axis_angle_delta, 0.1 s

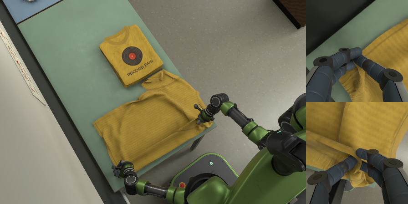R 389 -125 867, 17 6 -98, 34 -94 0, 0, tips 0 -8 145, 12 7 147, -12 7 147. L 435 423 862, 41 34 -85, 64 -77 0, 0, tips 0 3 144, 12 -1 145, -12 -6 147. Base. Camera 155 356 2715, 24 -16 -96, -59 -81 -1

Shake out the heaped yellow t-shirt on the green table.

right position: 2.1 -0.2 -1.0; rotation: -0.54 0.84 0.00 1.1; thumb: 0.0 2.4 -1.4; index: 0.0 -2.0 -1.1; middle: 0.0 -2.0 -1.1
left position: 1.6 -0.2 -0.9; rotation: -0.15 -0.95 -0.27 0.1; gripper: 0.0; thumb: 0.0 -2.1 -1.3; index: 0.0 1.4 -0.8; middle: 0.0 1.9 -1.0
base: 0.0 0.0 0.0
